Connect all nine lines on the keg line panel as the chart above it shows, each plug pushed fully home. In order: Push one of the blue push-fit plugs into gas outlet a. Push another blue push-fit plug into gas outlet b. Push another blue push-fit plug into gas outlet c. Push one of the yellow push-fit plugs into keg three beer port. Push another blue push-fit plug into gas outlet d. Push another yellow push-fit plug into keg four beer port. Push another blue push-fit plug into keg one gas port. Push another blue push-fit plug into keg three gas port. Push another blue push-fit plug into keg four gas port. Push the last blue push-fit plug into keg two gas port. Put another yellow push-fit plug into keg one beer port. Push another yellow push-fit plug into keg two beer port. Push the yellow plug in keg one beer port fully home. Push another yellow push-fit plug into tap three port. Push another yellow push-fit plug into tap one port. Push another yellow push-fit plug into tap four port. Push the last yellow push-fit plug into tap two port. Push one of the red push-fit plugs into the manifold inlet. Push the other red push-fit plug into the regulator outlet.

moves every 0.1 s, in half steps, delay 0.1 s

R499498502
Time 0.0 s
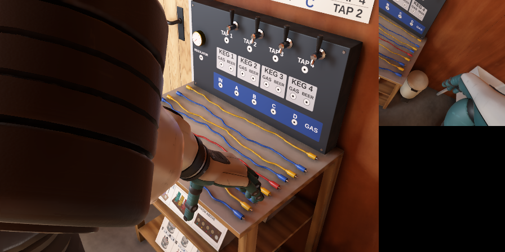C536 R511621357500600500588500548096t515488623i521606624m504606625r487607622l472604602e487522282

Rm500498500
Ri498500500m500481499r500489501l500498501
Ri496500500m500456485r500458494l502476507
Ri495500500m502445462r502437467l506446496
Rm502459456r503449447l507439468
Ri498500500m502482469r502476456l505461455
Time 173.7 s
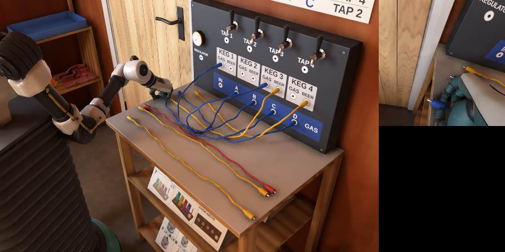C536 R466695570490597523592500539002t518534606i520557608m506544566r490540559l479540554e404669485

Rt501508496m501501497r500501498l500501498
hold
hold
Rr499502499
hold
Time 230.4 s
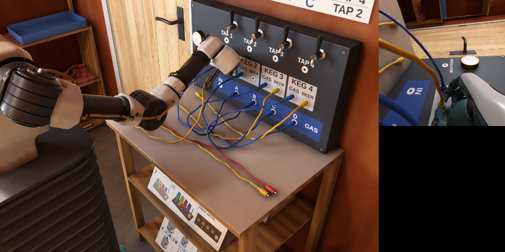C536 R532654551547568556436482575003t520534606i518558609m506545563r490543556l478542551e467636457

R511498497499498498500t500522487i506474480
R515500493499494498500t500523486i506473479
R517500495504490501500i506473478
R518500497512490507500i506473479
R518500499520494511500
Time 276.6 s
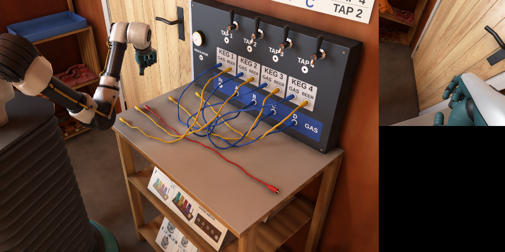C536 R450663560492600497508504600014t518526607i517568608m507543574r490540566l479540559e420662485

R476548413497542524500
R476546413499542523500
R476548413501544523500
R475548411503544524500
R476546413505542524500
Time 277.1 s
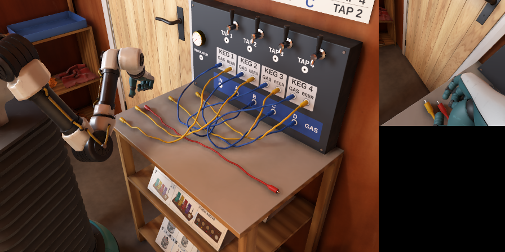C536 R445674541474597502539509592014t518526607i517568608m507543574r490540566l479540559e422668458

R475544416505542524500
R476542421506540521500
R480534439507532517500
R484526455505524511500
R491512478502514508500
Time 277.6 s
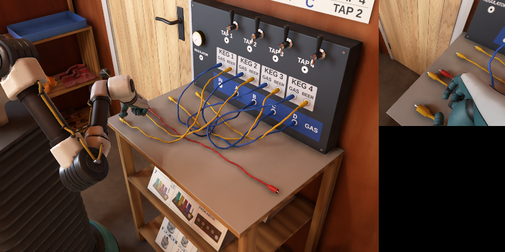C536 R439684522461591517564513576014t518526607i517568608m507543574r490540566l479540559e429655419

R496504493
R499498502500500500500
R499500502
hold
R491504505504504499500
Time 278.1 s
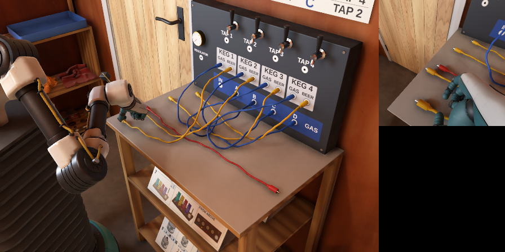C536 R439685520460590519567514573014t518526607i517568608m507543574r490540566l479540559e429651413

R481512514511510495500
R469524522517514493500
R463532524518516490500
R470534519514514492500
R484534511508508493500
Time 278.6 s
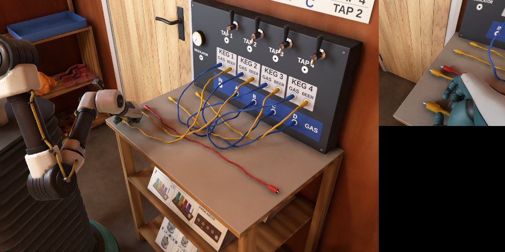C536 R433692525468588534575502567014t518526607i517568608m507543574r490540566l479540559e398667421

R495524504
R500514500
hold
Rt499500500m499500500
hold
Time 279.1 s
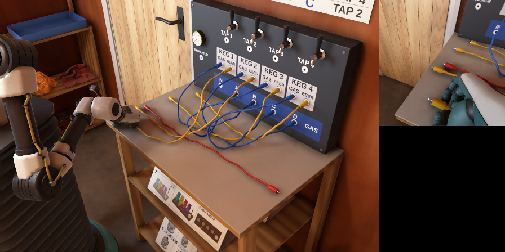C536 R433694525469588536575499566014t518526606i517568607m506543574r490540566l479540559e394668421

Rt499505500i501495500
R498500501
R498498501
Ri500495500
R499498502
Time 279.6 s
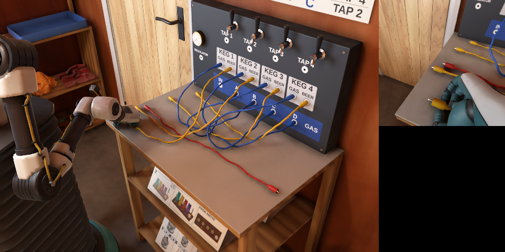C536 R433694525469588535575500566007t518531606i518562608m506543574r490540566l479540559e394668421

Rt499502500i500495500
Rt500503500i501495500
Ri501495500
Rt500501500i500498499
Rt500505498i500495497m500500498r500500498l500500499
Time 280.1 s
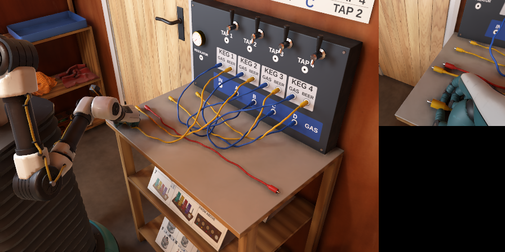C536 R433694525469588535575500566003t518532606i519558608m506543574r490540566l479540559e394668421

Rt500509496i501491495m501500497r500500497l500500497
Rt500505498i501494498m501500497
Ri501496498m500500497r500500497
Rm500500497r500500497l501501498
R499488502t500506497i501494496m500500497l501501498
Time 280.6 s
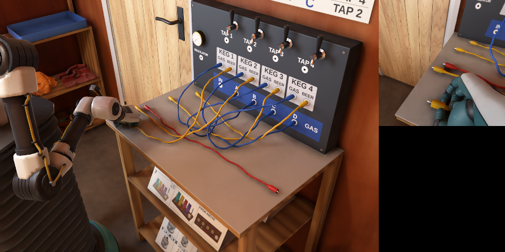C536 R433694525469588535575500566002t518533606i519558608m506543570r490540562l479540556e394668421

R499468502t500507497i501492496m500500497r500500497l501501498
R511444503500506500500t501507497m500500497l500500498
R530428503502516499500m500500497r500501497l500500498
R554420507504530499500m500500497l500500498
R576422509506540498500
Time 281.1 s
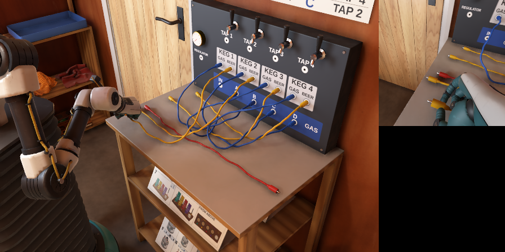C536 R438682526473588539582499558002t518534606i518557608m507543565r490541558l479541553e403667422

R588422509508548498500t501508496i502491495m500501498r500501499l500501499
R595424509508550498500i502492496l500501499
R594424507507550496500t501509496i502490495m500501499r499501499
R595428505507550496500t501511495i502489494m500501500r499501499
R593432497507550494500t501513494i502487493
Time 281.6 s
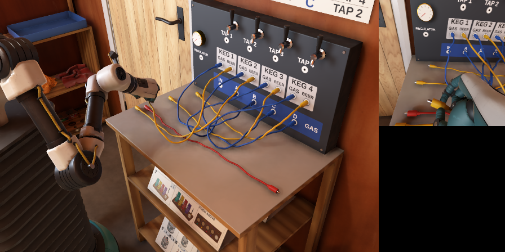C536 R460665528491586551597495524002t518534606i519557608m507545563r490542557l478542551e421662426

R593436489507552494500t501514492i502486491r500501499
R590444479505552494500t501516491i502485490
R587452470504552493500t502517491i504484490
R587458461504550493500i503484490
R586464453504550493500
